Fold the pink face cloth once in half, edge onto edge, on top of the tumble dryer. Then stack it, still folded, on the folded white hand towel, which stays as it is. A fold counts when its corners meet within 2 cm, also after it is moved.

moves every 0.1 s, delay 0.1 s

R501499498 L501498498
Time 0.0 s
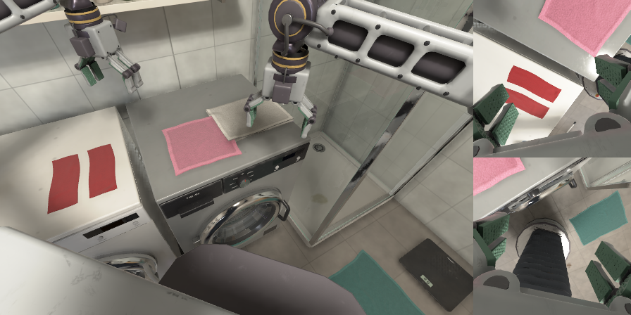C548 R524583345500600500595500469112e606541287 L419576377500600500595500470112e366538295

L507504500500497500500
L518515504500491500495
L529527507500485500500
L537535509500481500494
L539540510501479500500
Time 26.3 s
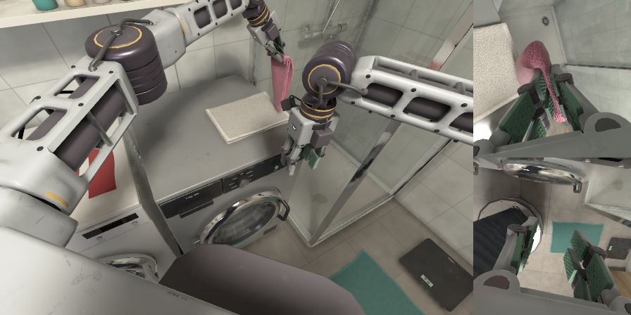C548 R539601333500600500595500530049e621550276 L535581439552580528571441537009e454543335

Re499500501 L478508489495500507500e500496500
L477513487494500511500
L475515484493500513500
L471522482492499514500
L470524483492499514500
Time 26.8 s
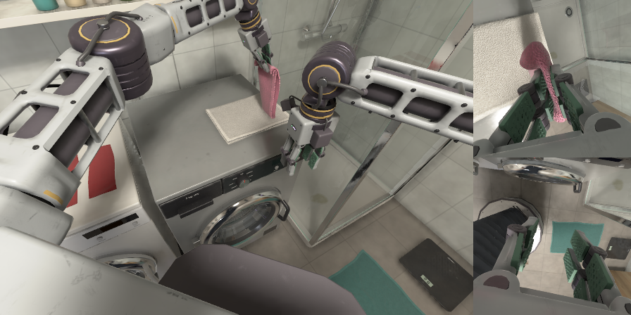C548 R539601333500600500595500530049e621550276 L522589433537591519581458542009e449540336

L471528483492500515500
L473531483493500514500
L475534484493500514500
L476535485493500512500
L478535487494500511500e513513500
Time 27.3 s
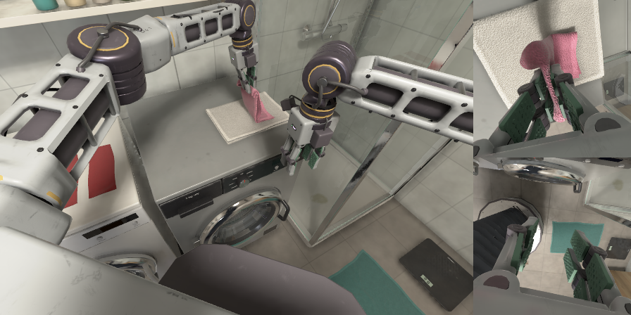C548 R539601333500600500595500530049e621550276 L508606426513599506588485546009e446543337

L480534488496500509500
L482531488497501507500
L483529489498501505500
L484525490499500503500
L487519491
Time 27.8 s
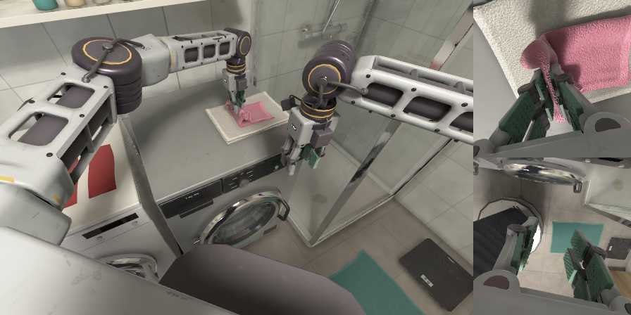C548 R539601333500600500595500530049e621550276 L498624420501600500589499546009e443549337

L490513493
L495506495
hold
L500498498
hold
hold
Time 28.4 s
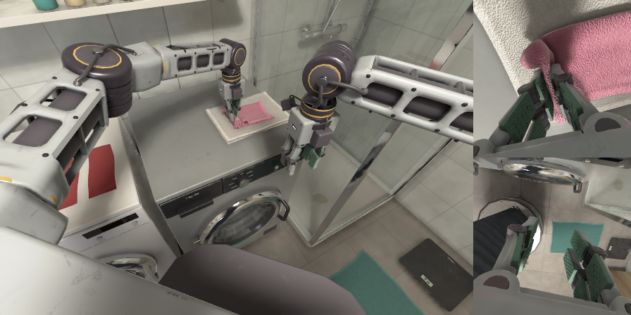C548 R539601333500600500595500530049e621550276 L494630419500600500589499546009e437551337

hold
L500498499
L500497500
hold
L500498498
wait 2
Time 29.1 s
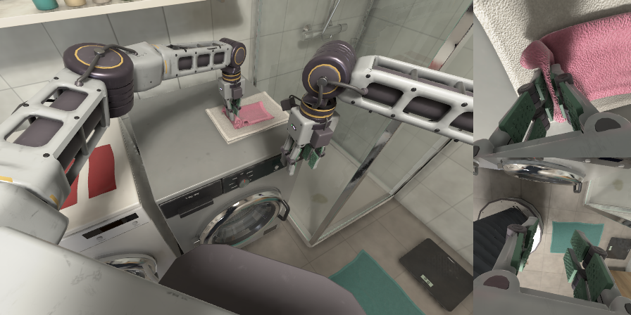C548 R539601333500600500595500530049e621550276 L494630419501600500589499546009e438551337

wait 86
L501486501
L502472504
L507459505501500500500e517487500
L514453506501500498500e521485498
L522448509503500494500e524486499
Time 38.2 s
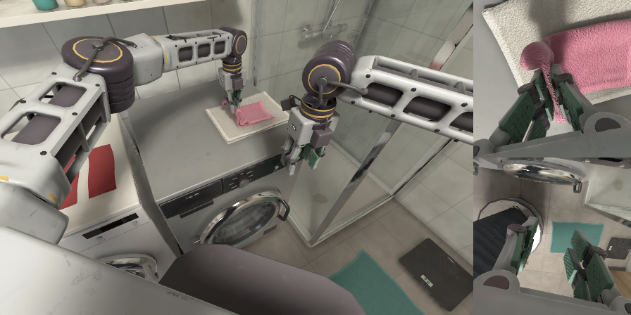C548 R539601333500600500595500530049e621550275 L496620421501600501589499546009e440547337

L528449511505500491500
L532452515507500488500
L536452517508500485500
L537459517509500483500
L537466516509499483500
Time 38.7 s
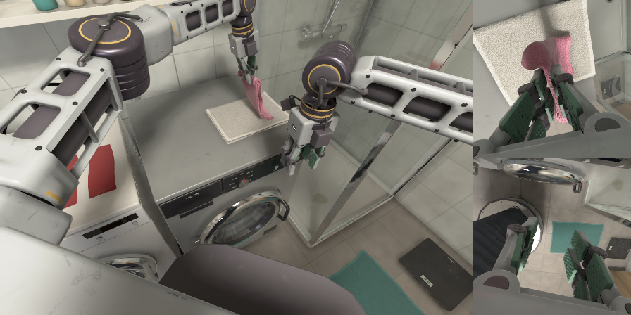C548 R539601333500600500595500530049e621550276 L512593429520598510587478545009e449540336

L534475516509499484500
L531484514508500485500
L525492511507500486500
L520496508506500488500
L513498506505500492500
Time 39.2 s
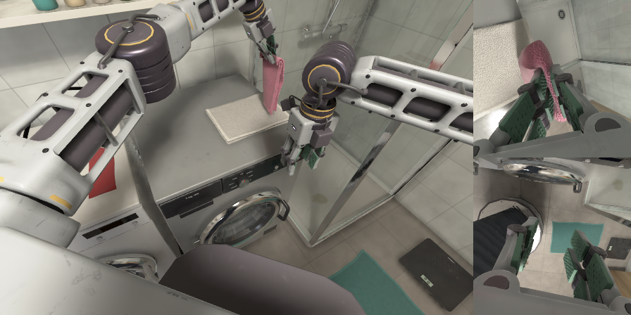C548 R539601333500600500595500530049e621550276 L529582438545586523577450540009e459541334

L509499502504499495500
L504498499502499497500
L500499497501500498500
L499499495
L498499495
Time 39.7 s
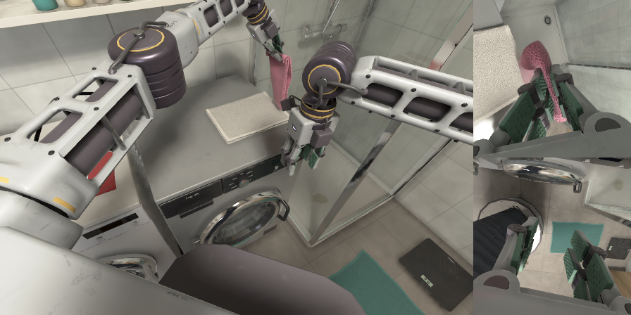C548 R539601333500600500595500530049e621550276 L534581442552581527572442537009e463543333

hold
hold
hold
hold
hold
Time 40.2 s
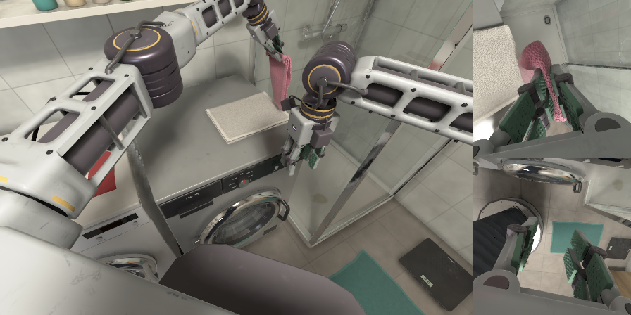C548 R539601333500600500595500530049e621550276 L534582441552581527572442537009e462543334

hold
hold
L498498496501500499500
hold
hold
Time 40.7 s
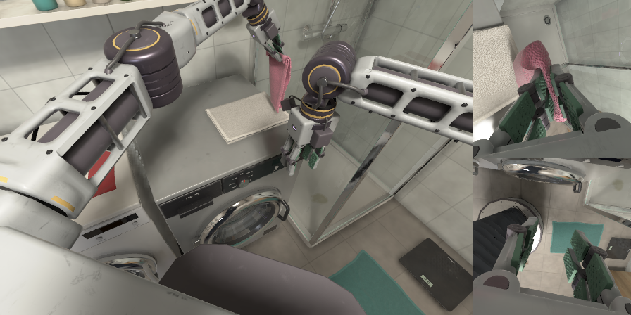C548 R539601333500600500595500530049e621550276 L534582441552581527572441537009e461543334

hold
hold
hold
hold
hold
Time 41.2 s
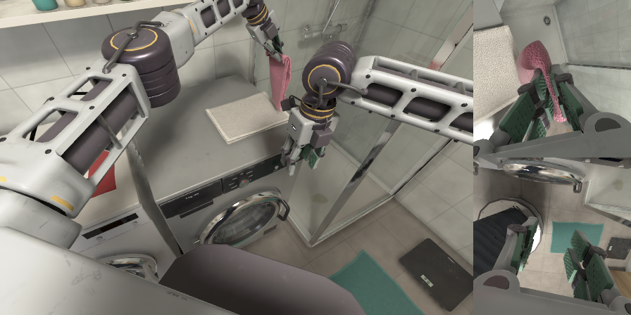C548 R539601333500600500595500530049e621550276 L534582441552581527572441537009e461543334

hold
hold
hold
hold
hold
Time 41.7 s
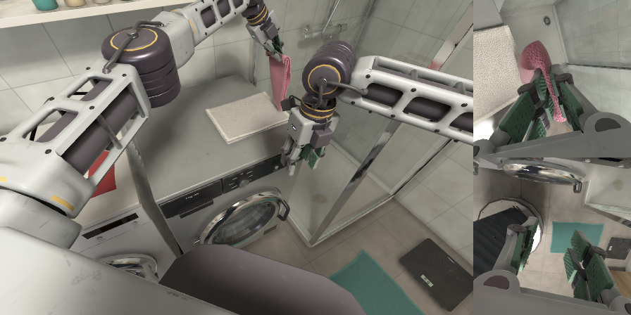C548 R539601333500600500595500530049e621550276 L534582441552581527572441537009e461543334

hold
hold
hold
L501503496501500497500
L502508496502500496500
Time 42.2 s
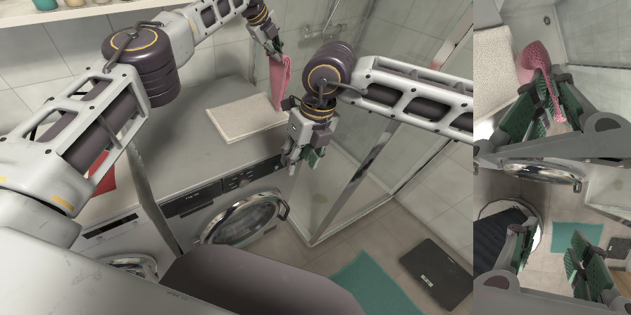C548 R539601333500600500595500530049e621550276 L534582441552581527572441537009e461543334

L496511494500500500500
L487512491497500505500
L480514487496500509500e498498501
L474516484495500511500
L467520480493500513500
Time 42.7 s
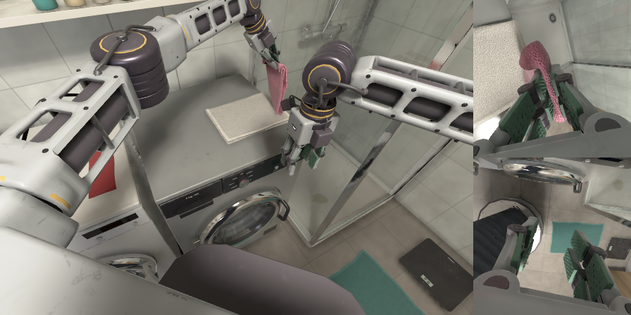C548 R539601333500600500595500530049e621550275 L529590438546585524576448539009e451543336

L463524478491500515500
L460530478491500517500
L460534477491500518500
L462537478491500517500
L467537481492500515500e507510502
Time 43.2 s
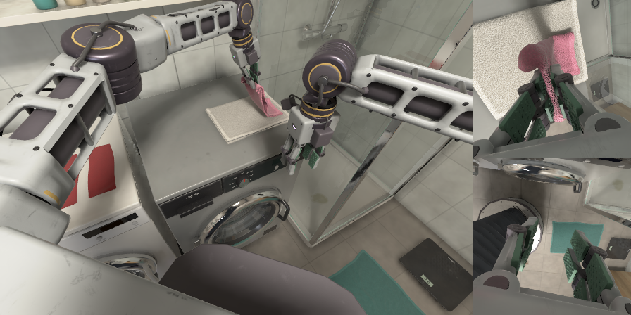C548 R539600333500600500595500530049e621550276 L511604429523597512586474545009e443543337

L471536483493500513500
L476531485495500510500
L479529487496500507500
L483525489498500505500
L487519491
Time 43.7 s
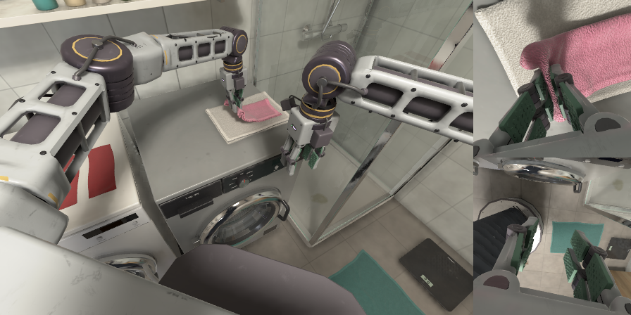C548 R539601333500600500595500531049e621550276 L496623421503600501589497546009e439548337

L491514493
L495506496
L499500498
L500497499499500501500
hold
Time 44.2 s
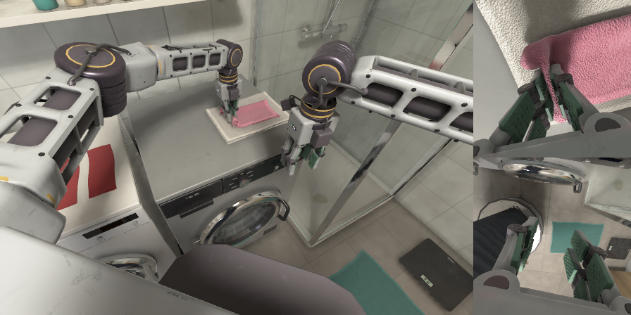C548 R539601333500600500595500530049e621550276 L492630419501600501589499546009e435551337

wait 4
L500498498
hold
hold
L500498498500500500513
hold
hold
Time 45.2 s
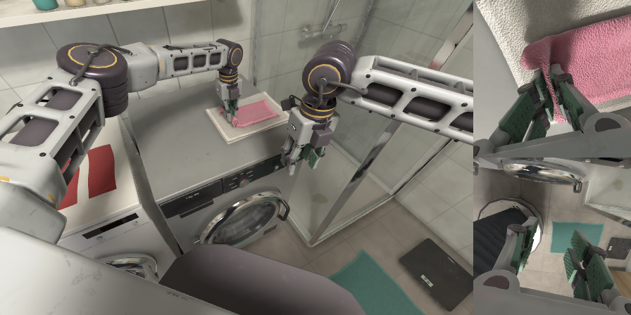C548 R539601333500600500595500530049e621550276 L492630419501600500589499546014e435551337

hold
L499497498500500500516
L497494497
L495488496500500500518
L495478496e499490500
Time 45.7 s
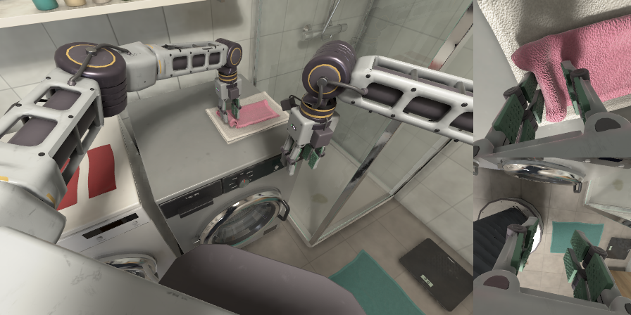C548 R539601333500600500595500530049e621550276 L491630418501600500589499546038e434550337

L497467497500500500510e500485499
L502455499e506482499
L505449501500500501505
L510449503
L512457504500500500500
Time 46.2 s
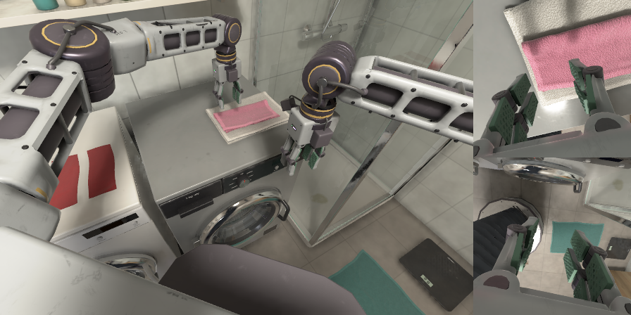C548 R539601333500600500595500530049e621550276 L491611418501600500589499546061e433541336

L512469504
L509482502
L504491500
L500497499
hold
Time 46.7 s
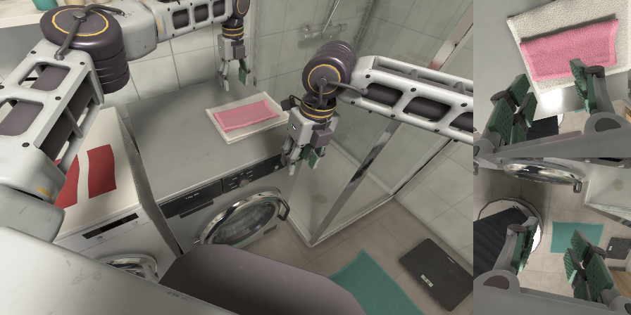C548 R539601333500600500595500530049e621550276 L496596421501600500589499546061e440537336

hold
hold
hold
hold
hold
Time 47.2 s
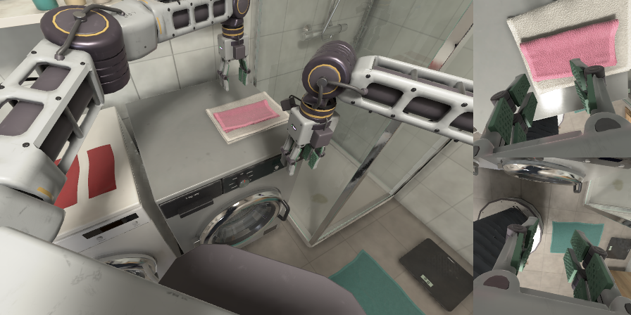C548 R539601333500600500595500530049e621550276 L496597421501600500589499546061e440537336

hold
hold
hold
hold
hold
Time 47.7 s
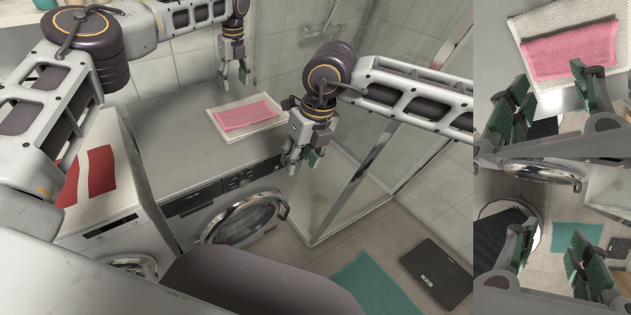C548 R539601333500600500595500530049e621550276 L496597421501600500589499546061e440537336

done
